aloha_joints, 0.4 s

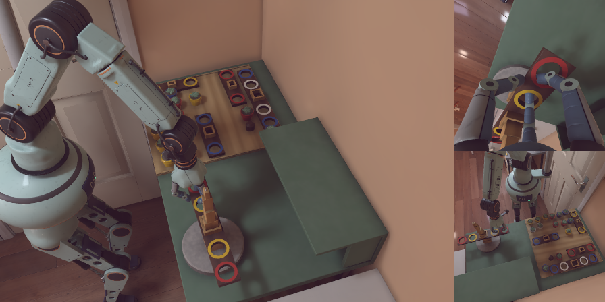R joints 24 24 112 3 34 -37, 416 -193 120, 5 -4 -100, 98 18 4, 24, tips 0 -17 145, 18 10 145, -19 11 145. Torso joints 292. Base. Camera 473 -899 1130, 4 65 -76, 99 -11 -4
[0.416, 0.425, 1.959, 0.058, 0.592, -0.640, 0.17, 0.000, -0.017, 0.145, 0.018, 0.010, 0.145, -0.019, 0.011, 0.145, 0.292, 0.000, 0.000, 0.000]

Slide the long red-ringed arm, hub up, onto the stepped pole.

[0.414, 0.433, 1.964, 0.054, 0.576, -0.635, 0.06, 0.000, -0.001, 0.137, -0.021, -0.003, 0.116, 0.021, -0.002, 0.116, 0.292, 0.000, 0.000, 0.000]
